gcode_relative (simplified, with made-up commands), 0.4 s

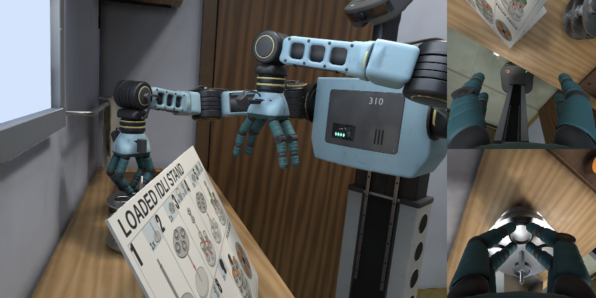R 571 -333 129, 0 0 -100, -100 -4 0, 15, tips 19 -16 129, 19 15 129, -19 14 129, -19 -15 129. L 408 -58 246, 0 0 -100, 0 -100 0, 112, tips 19 66 131, 19 -66 131, -19 -66 131, -19 66 131. Base. Camera 1002 455 386, -67 -72 -17, -74 67 7

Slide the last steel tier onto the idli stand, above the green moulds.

T1 G91 G1 X0.1 Y-0.1 Z-1.0 A0.0 B0.0 C0.0 S13.1
T1 M100 (thumb) 0.0 -19.4 8.4
T1 M100 (index) 0.0 28.0 14.0
T1 M100 (middle) 0.0 27.5 14.0
T1 M100 (ring) 0.0 -28.5 15.0
